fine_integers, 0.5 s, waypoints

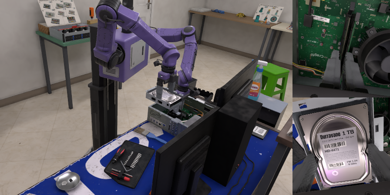R 390 -200 973, 0 0 -100, 30 95 0, 89. L 435 -21 804, 0 0 -100, -30 -95 0, 11. Base. Camera 706 -1216 1532, -33 81 -49, 91 42 7
38954,-20000,97294,4728,31015,6,8879,43465,-2091,80383,-31024,4766,23,1058,0,0,0

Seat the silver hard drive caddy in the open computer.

38931,-19984,97467,4727,31014,6,9400,43641,-1791,81035,-31026,4741,12,15,1,0,-4
